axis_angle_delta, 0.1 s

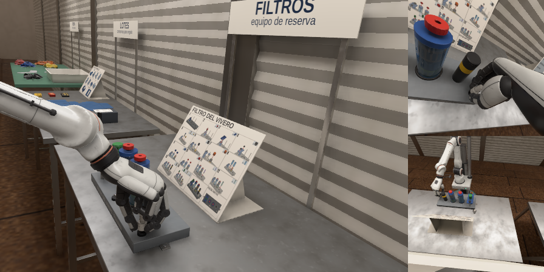R 511 -101 61, 2 0 -100, 94 -34 1, 12, tips 21 50 176, 34 82 178, 8 83 177, -15 61 79, -32 60 72. Base. Camera 262 -720 507, 53 79 -29, 84 -53 9

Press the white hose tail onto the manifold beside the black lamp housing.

position: 0.0 0.0 0.0; gripper: 1.0; thumb: 0.0 -0.1 0.0; ring: 0.0 0.0 0.0; little: 0.0 0.0 0.0
base: 0.0 0.0 0.0
